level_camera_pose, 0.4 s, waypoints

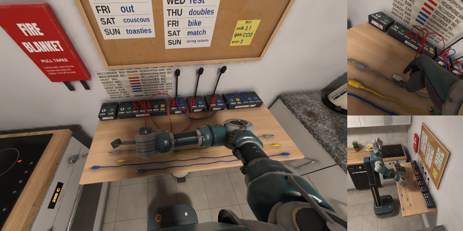R -149 571 281, -18 98 -2, -11 0 99, 11, tips 15 28 125, 15 66 125, 6 43 74, -10 40 66, -21 39 60. Base. Head -7 52. Camera 1536, 0 78 62, 100 0 0
R463643320482598498489500599011t500500500i500500500m500500500r500500500l500500500 B500500500 E500500

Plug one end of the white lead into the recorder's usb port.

R462649320483599499489499599012m500500499r500500499
